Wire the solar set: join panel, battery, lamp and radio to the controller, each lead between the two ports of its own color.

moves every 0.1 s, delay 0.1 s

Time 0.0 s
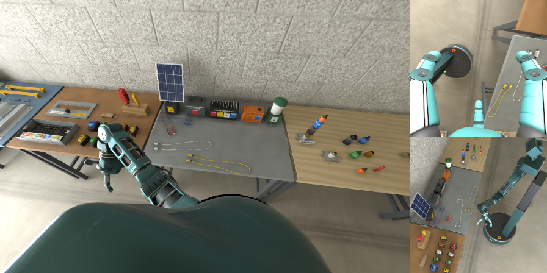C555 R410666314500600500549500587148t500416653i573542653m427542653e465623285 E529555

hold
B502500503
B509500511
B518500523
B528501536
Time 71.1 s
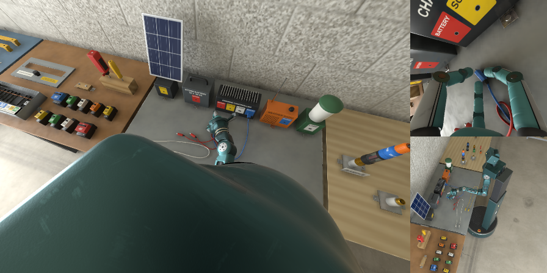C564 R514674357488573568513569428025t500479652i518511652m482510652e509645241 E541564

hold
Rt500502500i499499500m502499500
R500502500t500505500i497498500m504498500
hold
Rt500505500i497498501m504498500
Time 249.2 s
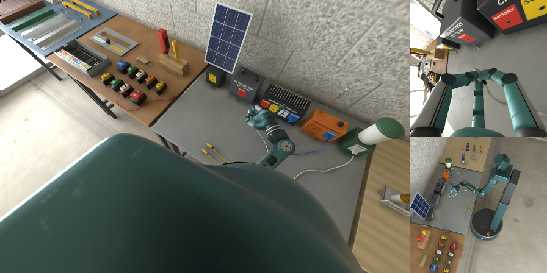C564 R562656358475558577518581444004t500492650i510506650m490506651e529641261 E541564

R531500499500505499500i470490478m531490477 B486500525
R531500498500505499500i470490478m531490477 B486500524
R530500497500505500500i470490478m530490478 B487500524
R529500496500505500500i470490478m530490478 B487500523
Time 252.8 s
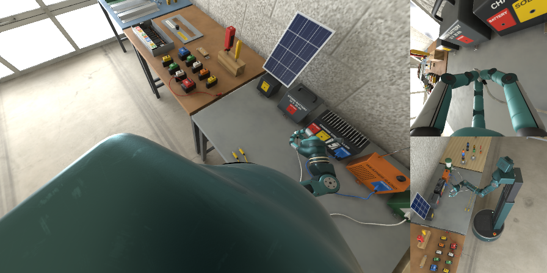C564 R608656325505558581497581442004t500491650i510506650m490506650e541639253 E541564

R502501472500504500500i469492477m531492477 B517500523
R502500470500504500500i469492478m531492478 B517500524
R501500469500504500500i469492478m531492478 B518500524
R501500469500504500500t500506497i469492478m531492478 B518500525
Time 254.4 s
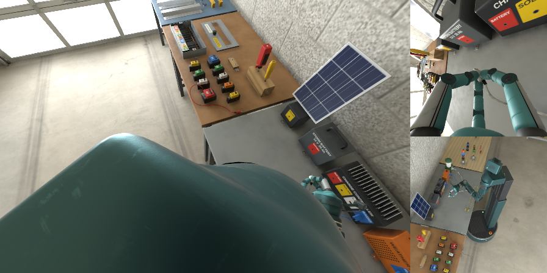C564 R609656273526558577482581444004t500491650i510506650m490506650e528643239 E541564

R496500472500505501500i469492478m531492478 B515500522
R496500472500504501500i469492478m531493478 B514500521
R496500473500504500500i469492478m531493478 B514500520
R496500475500504500500i469492478m531493478 B513500519
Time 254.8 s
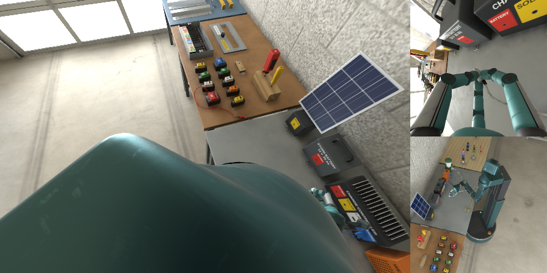C564 R607656262531558575478581446004t500491650i510506650m490506650e526643237 E541564

R496500477500504500500i469492478m531492478 B512500517
R496500478499503500500i469492478m531492478 B511500516
R496500479499503500500i469492478m531493478 B511500514
R496500481500503500500i469493478m531493478 B510500513
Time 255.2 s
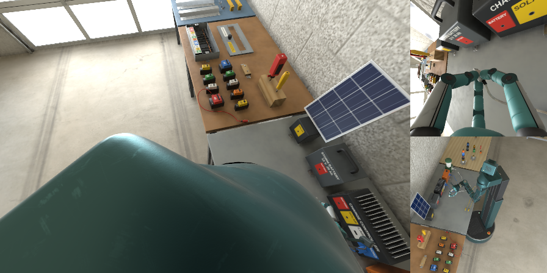C564 R606656251535559573475581447004t500491650i510506650m490506650e525643234 E541564

R496500483500503500500i469492478m531493478 B509500511
R497500485500503500500i469492478m531492478 B507500510
R497499487i469492478m531493478 B506500508
R497500489500502500500i469493478m531493478 B505500506
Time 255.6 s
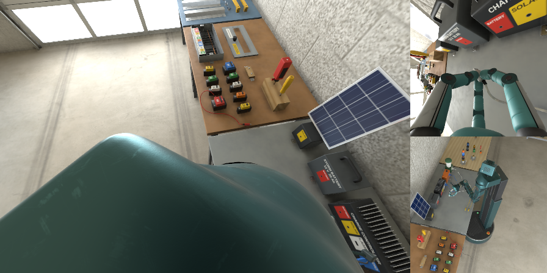C564 R604656245538558572473581448004t500491650i510506650m490506650e525643233 E541564

R498500490i469493478m531493478 B504500504
R499500492500502501500i469492478m531493478 B503500503
R500500494i469492478m531492478
R500500497500501500500i469492478m531493478
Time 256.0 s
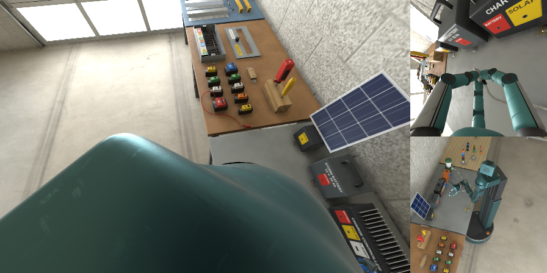C564 R604656241539559571471581449004t500491650i510506650m490506650e525643232 E541564

R500500497i469493478m531493478
Ri469493478m531493478
Ri469492478m531493478
Ri469492478m531493478
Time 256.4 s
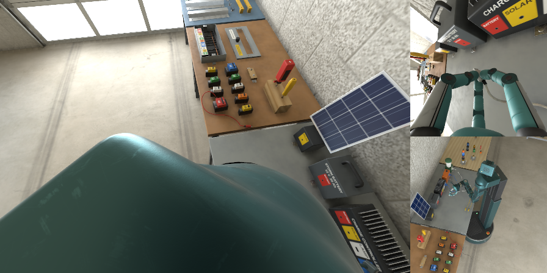C564 R604656241540558571471581449004t500491650i510506650m490506650e525643232 E541564

Ri469492478m531493478
Ri469493478m531493478
Ri469493478m531493478
Ri469492478m531493478
Ri469492478m531493478
Ri469493478m531493478
R500500498497502497500i469493478m531493478
R501500496494505494500i469492478m531493478
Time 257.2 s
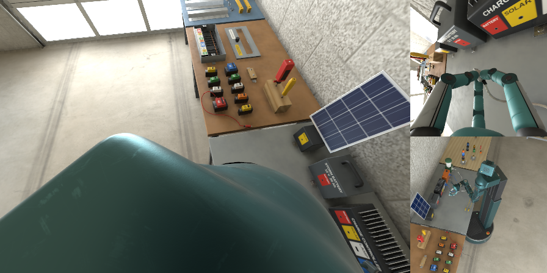C564 R604656240540558571471581449004t500491650i510506650m490506650e524643232 E541564

R501500493491508491500i469492478m531493478
R502500491488510488500i469493478m531493478
R503501490485512486500i469493478m531493478
R504501489483514484500i469493478m531493478
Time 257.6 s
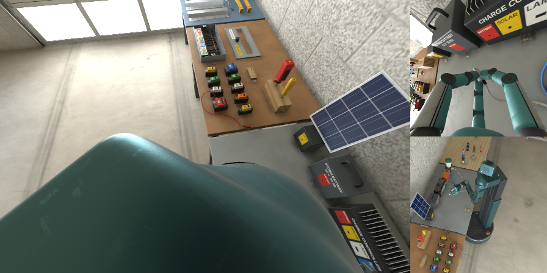C564 R605656237556561556476577441004t500491650i510506650m490506650e518645237 E541564

R504502488481514484500i469492478m531493478
R504503488480513484500i469492478m531493478
R505504488480513484500i469493478m531493478
R506505489479513485500i469493478m531493478
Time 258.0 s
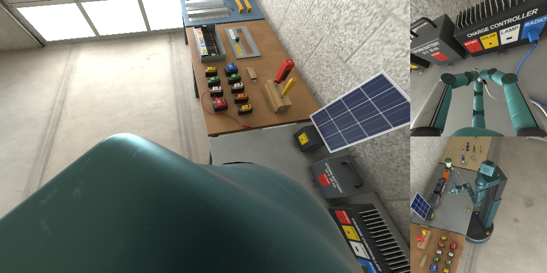C564 R608657231578557527479564426004t500491650i510506650m490506650e508645245 E541564

R506505489478513486500i469493478m531493478
R507506489477512486500i469492478m531493478
R508506490477511487500i469492478m531493478
R509507490477511488500i469493478m531493478
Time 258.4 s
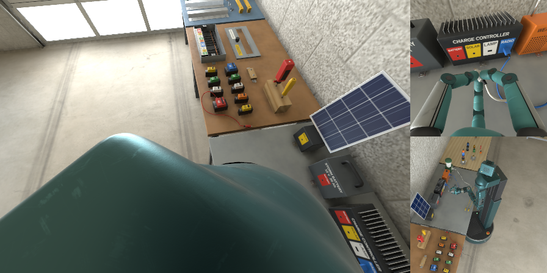C564 R611659226590543496476543413004t500491650i510506650m490506650e500644251 E541564

R510508490476511489500i469493478m531493478
R511510491475511490500i469492478m531493478
R513509492476511492500i469492478m531493478
R513509492478511493500i469493478m531493478
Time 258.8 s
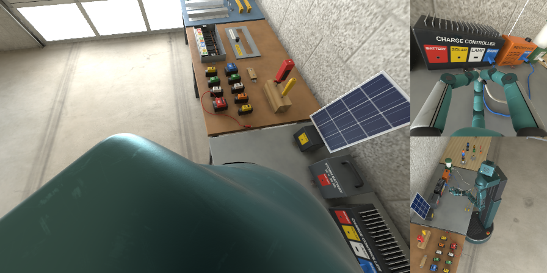C564 R615662221593524471466516407004t500491650i510506650m490506650e497644250 E541564

R514508493481509494500i469493478m531493478
R515509495484507495500i469492478m531493478
R514508498489505497500i469492478m531493478
R512506500494503499500i469493478m531493478
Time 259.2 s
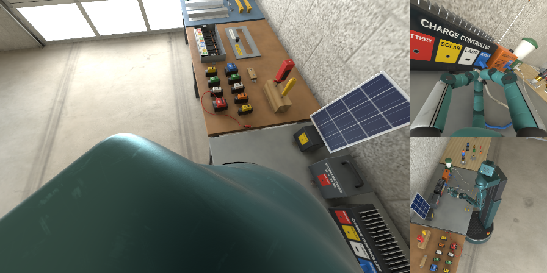C564 R621665218589507456456496410004t500491650i510506650m490506650e501645247 E541564

R507504501i469493478m531493478
Ri469493478m531493478
Ri469492478m531493478
R500499500500500500500i469492478m531493478
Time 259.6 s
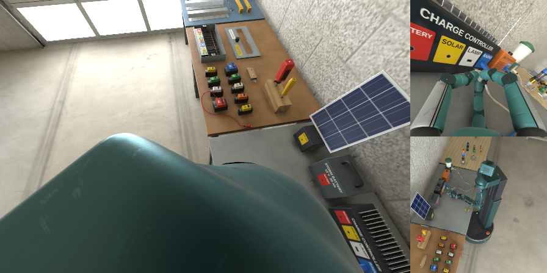C564 R624667218589505454454493411004t500491650i510506650m490506650e503645246 E541564

Ri469493478m531493478
Ri469493478m531493478
R503500500i469493478m531493478
R506500502i469493478m531493478
R508500503i469493478m531493478
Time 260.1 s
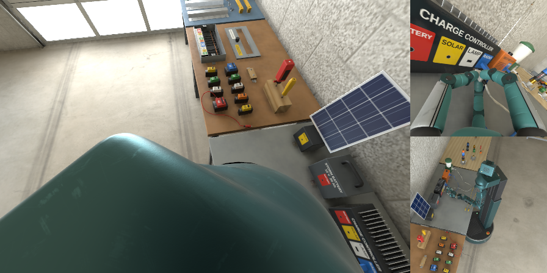C564 R625667219589505454454493411004t500491650i510506650m490506650e504645246 E541564

R510500503i469493478m531493478
R510500503i469493478m531493478
R509500502499500501500i469493478m531493478
R507500502i469493478m531493478
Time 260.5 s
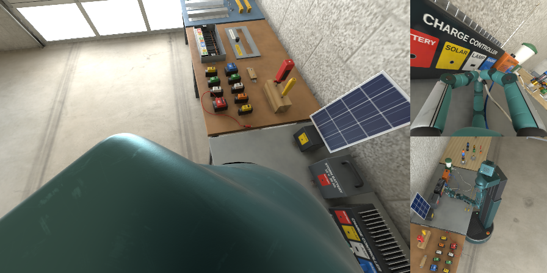C564 R629667220588505454454492412004t500491650i510506650m490506650e507645245 E541564

R505500501i469493478m531493478
R503500501i469493478m531493478
R503500501i469493478m531493478
R503500500i469493478m531493478
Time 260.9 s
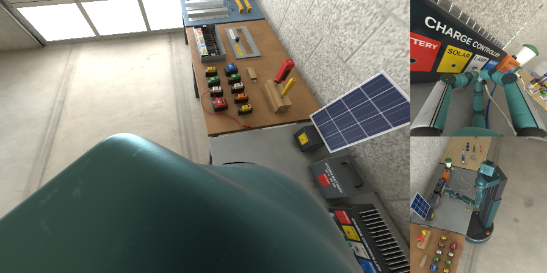C564 R630667220588505454454492411004t500491650i510506650m490506650e509645244 E541564

R502500498i469493479m531493478
Ri469493478m531493478
R502500497i469493478m531493478
Ri469493478m531493478
